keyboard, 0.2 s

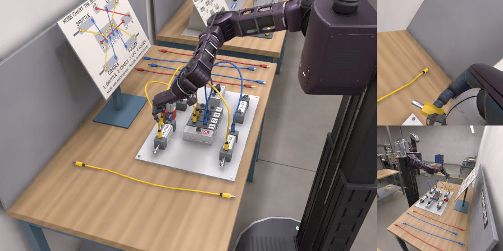R -92 757 945, -11 99 -2, -99 -10 9, 1, tips 12 30 104, 13 50 105, 6 38 52, -8 36 47, -18 35 43. Base. Camera 1839, 0 64 77, 100 1 0

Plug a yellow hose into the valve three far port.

> d1 w3 x1 thumb 1 0 0 B -9 -36 0.2
